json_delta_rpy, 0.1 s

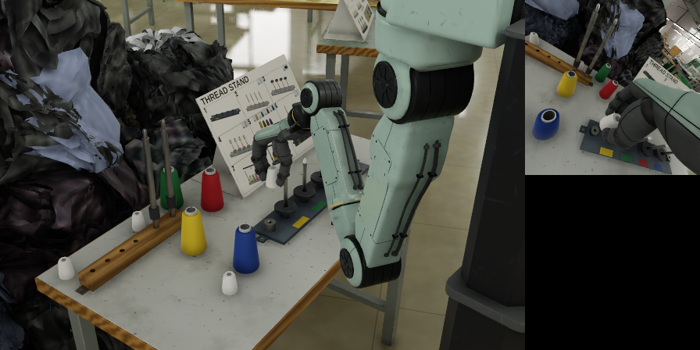R 517 -153 949, 0 1 -100, 100 -5 0, 24, tips 20 32 148, 31 75 150, 9 74 150, -13 51 67. Camera -336 761 1695, 60 -62 -51, -72 -69 -1

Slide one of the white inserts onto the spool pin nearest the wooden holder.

{"arm": {"position": {"x": 8.6, "y": -20.2, "z": -1.2}, "grip": 0.08}}
